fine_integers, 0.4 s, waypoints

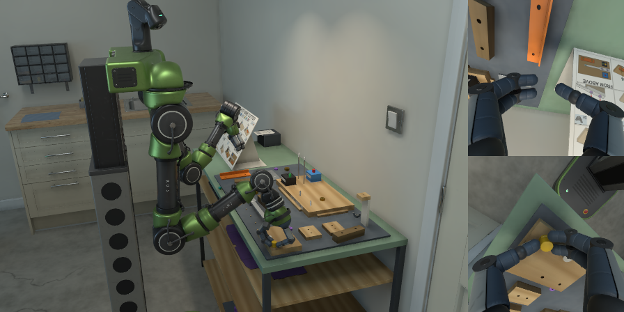R 384 -265 31, -9 8 -99, -71 70 12, 12, tips 0 -17 129, 12 11 131, -12 14 131. L 463 448 138, 27 1 -96, -14 99 -2, 25, tips 0 22 130, 12 -20 130, -12 -20 131. Base. Camera -30 -1375 778, 24 91 -34, 96 -26 -3
38365,-26458,3142,11920,-28494,-1681,1182,0,-1654,12930,1151,1103,13106,-1152,1374,13101,46322,44773,13823,-2039,28559,-68,2451,0,2179,12994,1151,-1969,13038,-1152,-1995,13060,0,0,0

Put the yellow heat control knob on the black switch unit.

38368,-26461,3060,11923,-28481,-1700,0,0,-1191,12712,1151,903,12906,-1151,1074,12901,46343,44754,13823,-2039,28562,-67,2488,0,2195,12968,1151,-2022,13065,-1151,-1980,13057,24,8,6
